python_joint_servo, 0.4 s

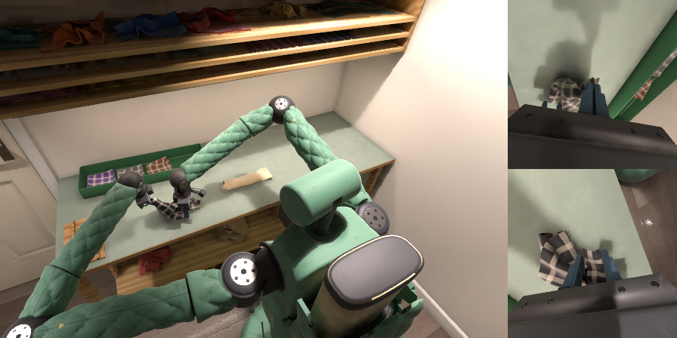R joints 115 -5 -112 100 113 -63 24, 566 296 37, 0 0 -100, -95 32 0, 32. L joints 98 85 -89 128 87 -74 -45, 627 440 121, 37 -16 -91, 93 6 37, 2. Torso joints 457. Base. Camera -263 420 1045, 64 -36 -68, -45 -89 4
right.servo_j([2.008, -0.081, -1.959, 1.753, 1.964, -1.108, 0.414])
right.gripper.move(0.032)
left.servo_j([1.703, 1.484, -1.551, 2.227, 1.522, -1.285, -0.787])
left.gripper.move(0.002)
torso.move(0.457)
base.move(0.000, 0.000, 0.000)

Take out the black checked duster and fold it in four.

right.servo_j([1.996, -0.086, -1.966, 1.750, 1.953, -1.102, 0.418])
right.gripper.move(0.029)
left.servo_j([1.703, 1.484, -1.551, 2.226, 1.523, -1.285, -0.787])
left.gripper.move(0.000)
